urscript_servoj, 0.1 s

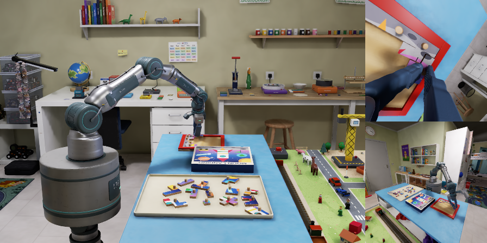R joints -52 58 66 22 47 20, 437 631 835, -10 31 -94, -31 89 33, 10. Torso joints 137. Base. Camera 753 -1665 1475, -16 96 -24, 99 17 -1
servoj([-0.9091, 1.0051, 1.1505, 0.3772, 0.8258, 0.3418])
rq_move(228)
set_torso([0.137])
set_base([0.000, 0.000, 0.0000])

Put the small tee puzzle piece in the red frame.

servoj([-0.9106, 1.0093, 1.1532, 0.3790, 0.8181, 0.3400])
rq_move(230)
